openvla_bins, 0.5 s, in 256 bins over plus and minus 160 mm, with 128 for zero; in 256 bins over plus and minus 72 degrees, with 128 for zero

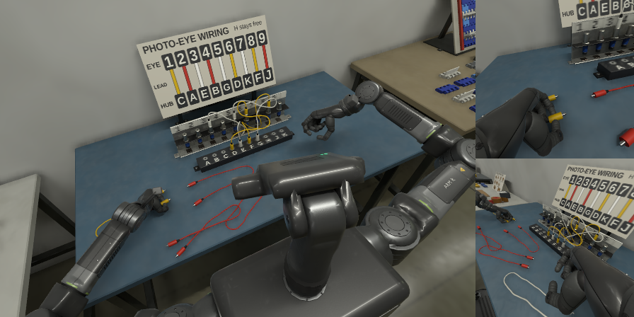R 267 -71 885, -24 88 42, -78 -43 45, 9, tips 17 30 107, 18 64 107, 7 44 74, -10 40 66, -21 39 60. L -269 169 935, 45 39 81, 54 61 -59, 1, tips 18 -35 106, 19 -57 107, 6 -43 68, -10 -40 61, -21 -40 55. Base. Camera 785, -6 -67 -74

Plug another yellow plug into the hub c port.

128 128 128 128 128 128 24 128 128 128 128 128 128 128 128 128 128 128 128 128 128 128 128 119 118 128 128 128 0 128 127 128 128 129 127 128 128 125 128 127 126 127 127 125 128 128 128
